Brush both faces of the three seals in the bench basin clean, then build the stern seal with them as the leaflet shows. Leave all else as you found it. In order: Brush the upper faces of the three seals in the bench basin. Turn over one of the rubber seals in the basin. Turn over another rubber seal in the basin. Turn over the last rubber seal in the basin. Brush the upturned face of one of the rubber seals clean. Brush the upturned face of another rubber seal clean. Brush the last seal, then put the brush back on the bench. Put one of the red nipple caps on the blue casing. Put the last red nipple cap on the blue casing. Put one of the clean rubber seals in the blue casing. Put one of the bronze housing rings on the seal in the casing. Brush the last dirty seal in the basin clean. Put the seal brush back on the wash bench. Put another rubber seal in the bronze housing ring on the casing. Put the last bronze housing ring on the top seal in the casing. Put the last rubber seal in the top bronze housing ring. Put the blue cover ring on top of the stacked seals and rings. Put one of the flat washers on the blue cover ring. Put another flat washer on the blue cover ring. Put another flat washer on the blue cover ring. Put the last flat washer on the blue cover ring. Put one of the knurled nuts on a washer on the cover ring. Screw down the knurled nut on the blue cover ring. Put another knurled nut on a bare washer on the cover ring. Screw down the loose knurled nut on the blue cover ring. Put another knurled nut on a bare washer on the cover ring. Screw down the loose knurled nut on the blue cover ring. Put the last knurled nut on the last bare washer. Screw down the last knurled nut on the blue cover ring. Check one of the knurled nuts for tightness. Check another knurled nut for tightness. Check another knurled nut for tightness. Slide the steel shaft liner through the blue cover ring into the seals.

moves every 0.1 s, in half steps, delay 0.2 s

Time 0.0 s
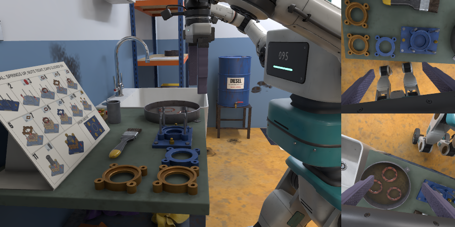C516 R522536525500600500509500400128e585486562 L517537440500600500491500600128e534483368

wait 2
R499500501499504501500
R497502506496508501500
R497502511494512500500
R496502513493518501500e508514506
R494506514491522503500e511518509
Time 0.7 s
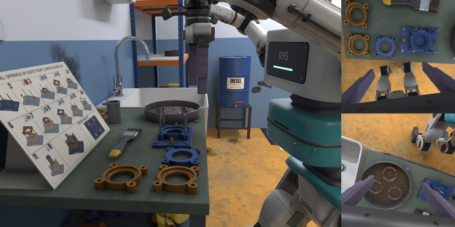C516 R522536526499600498505498400128e585488563 L517537440500600500491500600128e534483368

R493508515489526503500e511526512
R491510517486530500500e508532511
R490512518484534498500e505536511
R487514515482536498500e504542513
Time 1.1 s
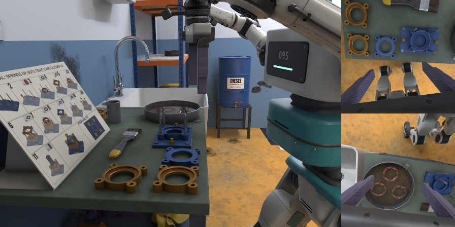C516 R520537529497599490486490401128e587492565 L517537440500600500491500600128e534483368

R483518514482536498500e500542511
R480522511482536495500e496546510
R477524505479538493500e489548508
R473526498479538490500e481550507
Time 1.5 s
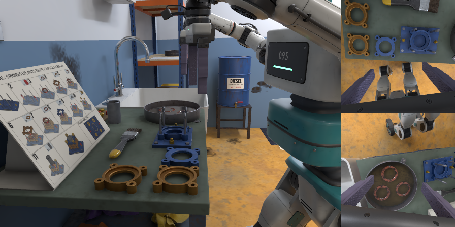C516 R517541532494597477460477411128e588501567 L517537440500600500491500600128e534483368

R470528492480536488500e472548505
R465528487480534486500e466548499
R461524480482532484500e458544496
R459524472485530484500e453536492 Le501498501
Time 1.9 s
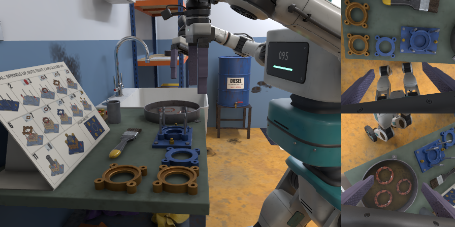C516 R510547532493593463435468431128e584512569 L517537440500600500491500600128e534483368

R457520467489528483500e449526491
R451514461490528481500e441518485 Le501498501
R453512460495526480500e439508483
R454508461500526480500e440500481
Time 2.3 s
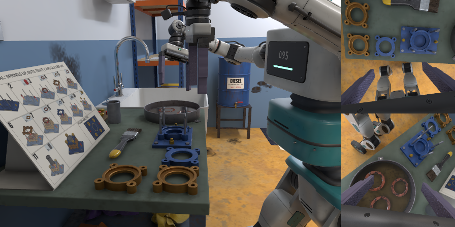C516 R501551525496589454417472452128e574521567 L517537440500600500491500600128e534482368

R457506461506526480500e440490478
R458502462510528482500e444482476
R462498467513528482500e447474474 Le500498500
R464496474517528483500e451466469
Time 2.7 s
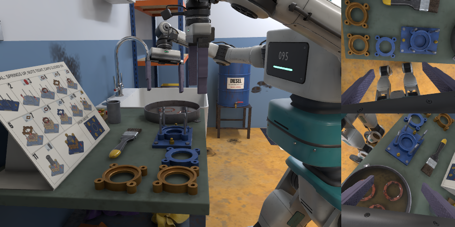C516 R491553516501590456406487470128e560521562 L517537440500600500491500600128e534482368

R466494480521530485500e458462471
R469488485524532488500e464458471
R472484494526530492500e471458473
R473482501524530496500e475458474
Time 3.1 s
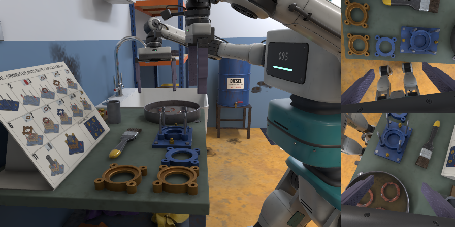C516 R483552511505595468400503492128e548514556 L517537440500600500491500600128e534482368

R477480505523528498500e482458476
R480478508521526499500e486460477
R481478510520524500500e486464477
R486478511518522502500e495468483
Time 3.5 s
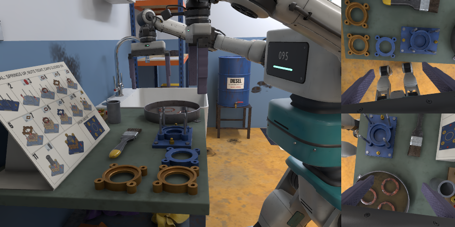C516 R478548511503599485401506515128e542504550 L517538440500600500491500600128e534482368

R488480511514518503500e499472487
R490484510511514503500e497478489
R493490507507510502500e497486491
R497494503504504501500
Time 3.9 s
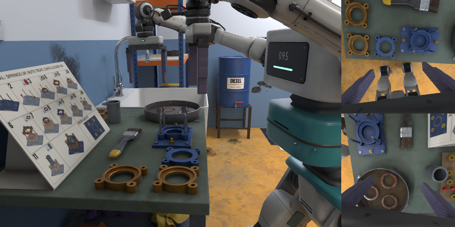C516 R475543513501600496405502530128e540497545 L517537440500600500491500600128e534482368

hold
hold
hold
R488526470507494499489
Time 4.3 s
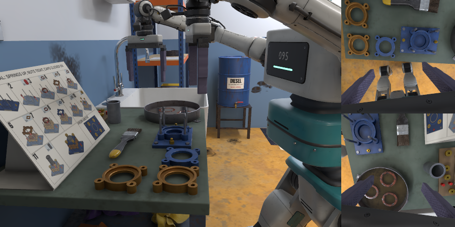C516 R474542514500600500406500535128e540495544 L517537440500600500491500600128e534482368

R476552437517490497477
R472562425521488496500
R473560426520486498466
R473560429520486498500
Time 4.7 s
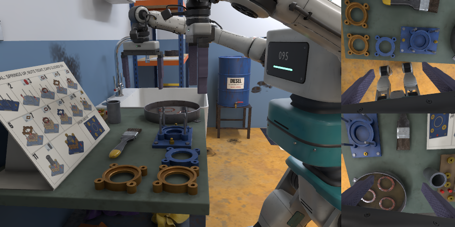C516 R471547508501600506405499531128e535495539 L517537440500600500491500600128e534482368

R472558427518488496488
R473558426518488496500
R474560427518486496490
R474562430518488496500
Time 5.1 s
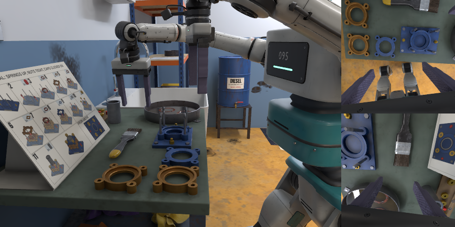C516 R464562489503597524402498520082e523498522 L517537440500600500491500600128e534482368

R476560437516490496500
R485536462510492499500
R495510489
hold
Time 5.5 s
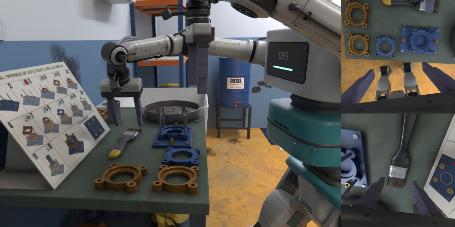C516 R459575475505593537401501511072e515506498 L517537440500600500491500600128e534482368

hold
hold
R500500500
R504508501499504499500
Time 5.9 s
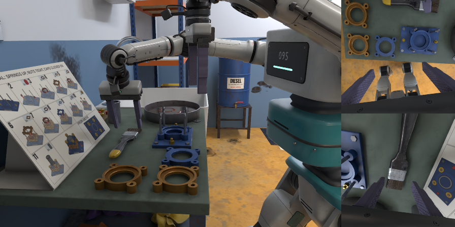C516 R459576474504593537401500510072e515507496 L517537440500600500491500600128e534482368

R508522503499508499500
R508532503
R504536501500502500500
R501528499500502500500
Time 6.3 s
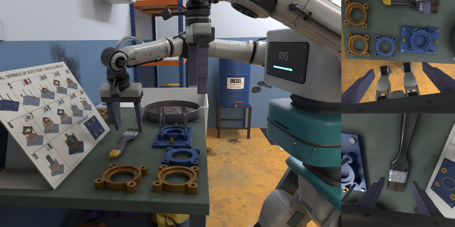C516 R460579475505593537401500514072e515508496 L517537440500600500491500600128e534482368

R501516499
R500506500
hold
R500500500500500500460
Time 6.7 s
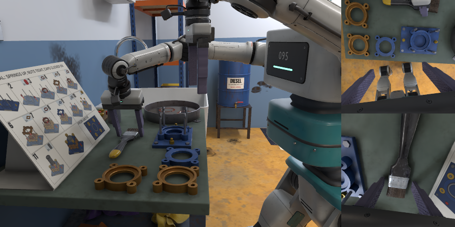C516 R461584475506593537401500515072e515511497 L517537440500600500491500600128e534482368

R500500500500500500460
R500500500500500500460
R500500500500500500460
R500500500500500500490
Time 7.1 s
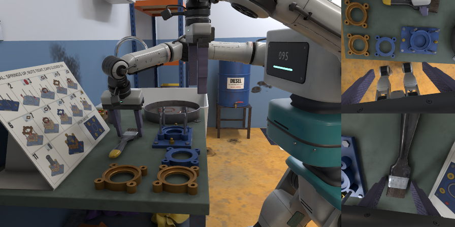C516 R460584475506593537401500515055e515511497 L517537440500600500491500600128e534482368

R500500500500500500490
R500500500500500500490
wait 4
R500464500
R500428500
R501412499
R500422500
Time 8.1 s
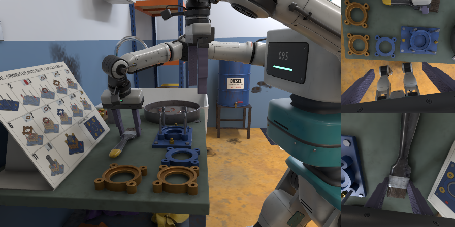C516 R460581475506593537401500515050e515509497 L517537440500600500491500600128e534482368

R500452500
R500484500
hold
hold
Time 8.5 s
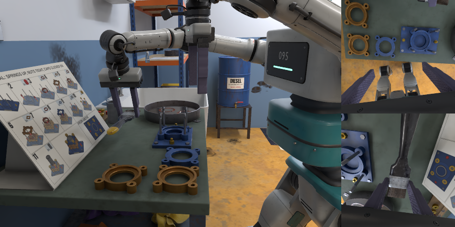C516 R461565475506593536401500515050e516502496 L517537440500600500491500600128e534482368

hold
B500500504
B501500512
B502500522
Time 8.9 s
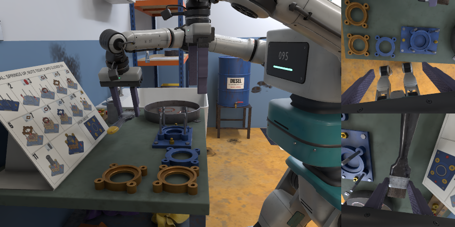C516 R460565475506593537401500515050e516502496 L517537440500600500491500600128e534482368

R500500497 B503500530
R500500497 B504500538
B505500545
R499500499 L500500497 B505500552
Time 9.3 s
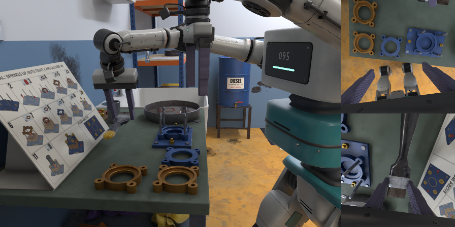C516 R457565463503593537400500507050e512502490 L515537433500600500483500599128e537482363

B506501558
R500500497 B506501564
B506500569
R501500499500498500500 B507500574
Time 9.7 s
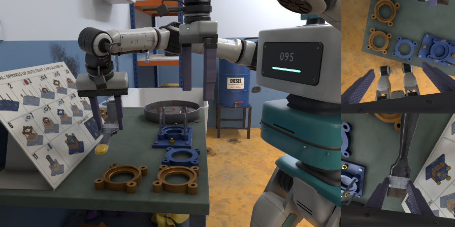C516 R451565436497593537400500491050e502502473 L514537416500600500467500594128e547482352

B508500577
B508501578
B508501579
R501498499499500501500 B507501580
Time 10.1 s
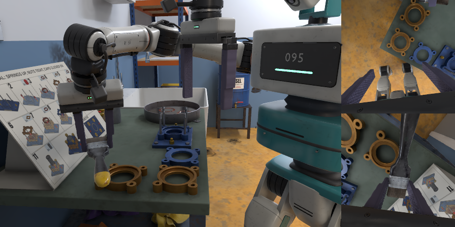C516 R451565404489593536405501470050e492502447 L517537397500600500449500586128e564482339

B507500580
R500498500 B508500578
L500500500 B508501575
B507501572
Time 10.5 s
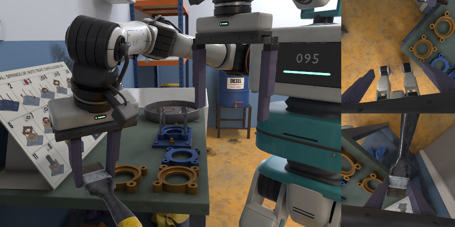C516 R462565360480593531417500445050e489502417 L527537372500600501427500568128e585482330

B506500568
B506500562
R499500501 B505500556
B505500550
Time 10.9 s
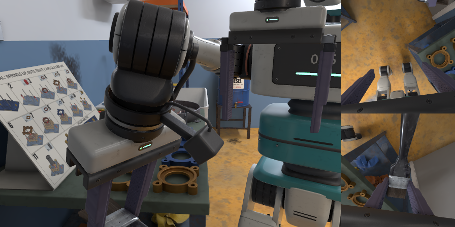C516 R478565329473593526431500428050e493502390 L539537355500600501414500551128e605482327

R499500501 B504500543
B504501535
R499500501 L499500501 B503501526
B502500518
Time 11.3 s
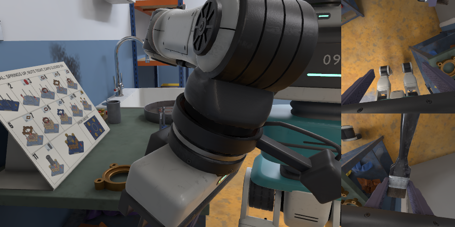C516 R492565311470593522442500419050e498502372 L549537345500600501407500537128e620482327

R497498503 B500499509
B497500502
L499500501 B490500498
B480500497
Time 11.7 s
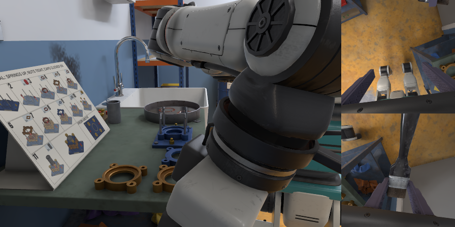C516 R497565306469593520446500416050e501502365 L553537342500600501406500533128e625482328

B468500496
B458500495
B450500494
B444501494
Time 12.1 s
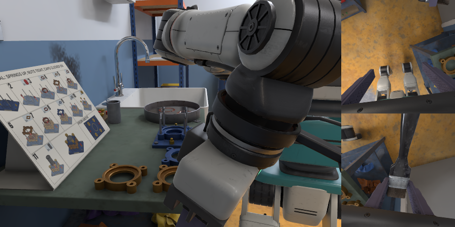C516 R499565317469593521445500417050e503502374 L555538353500600501406500534128e627482335

B440501493
B437500492
B436500492
B436501492
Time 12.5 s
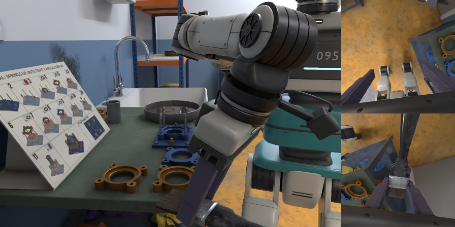C516 R506565343469593521443500418050e511502399 L563537378500600501407500536128e634482358

B439501492
B443500493
B450500494
B458500494
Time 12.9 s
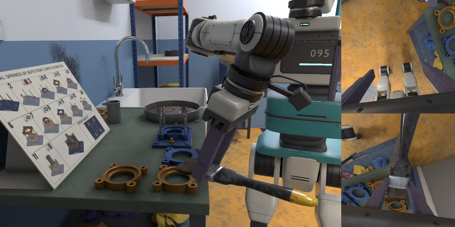C516 R513565368470593522441500419050e520502428 L570537402500600500408500538128e642482383

R500502497501502499500 B467500495
B476500497
B487500499
B497500498
